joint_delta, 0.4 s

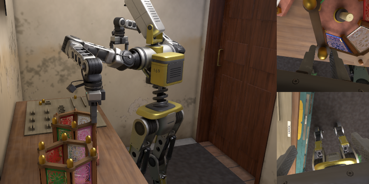R joints 113 13 -80 99 114 -101 89, 341 9 331, 0 0 -100, 0 -100 0, 110. L joints 151 69 39 91 71 82 -106, -191 584 210, 0 0 -100, 88 -47 0, 29. Torso joints 469. Base. Camera -1016 1147 633, 68 -67 -30, -69 -72 3

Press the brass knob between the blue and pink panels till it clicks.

L501497490498497510501500 B500500500
